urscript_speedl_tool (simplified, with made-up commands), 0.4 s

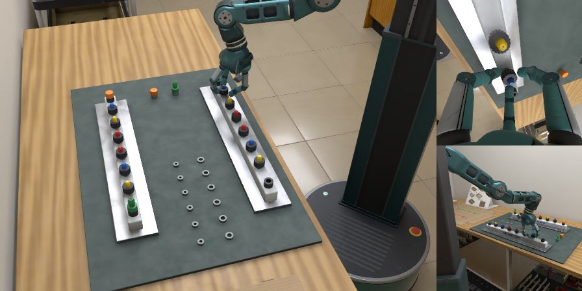R 20 859 1250, -27 96 11, -85 -29 43, 35, tips 0 -26 152, 22 13 152, -23 13 153. Base. Camera 1804, 0 66 75, 100 0 0

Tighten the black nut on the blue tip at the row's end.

speedl(in_tool([-0.004, 0.000, 0.001, 0.01, 0.53, -2.15]), a=5)
rq_move(194)
set_thumb([0.000, 0.000, 0.000])
set_index([0.000, 0.000, 0.000])
set_middle([0.000, 0.000, 0.000])
set_base([0.000, 0.000, 0.000])
